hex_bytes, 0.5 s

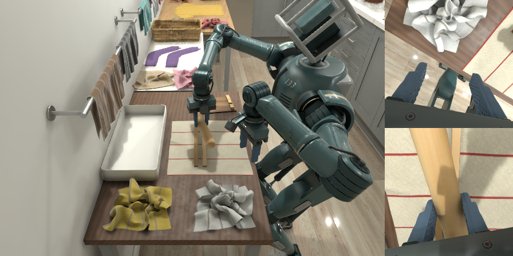R 26 724 985, 0 100 0, 97 0 24, 35. L 169 617 685, 0 100 -1, -34 1 94, 63. Base. Camera 819, -1 61 80, 100 2 0

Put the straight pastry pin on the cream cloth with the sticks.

6CA771A247FC7F1AF0FFF8008008008008008006E0800800800
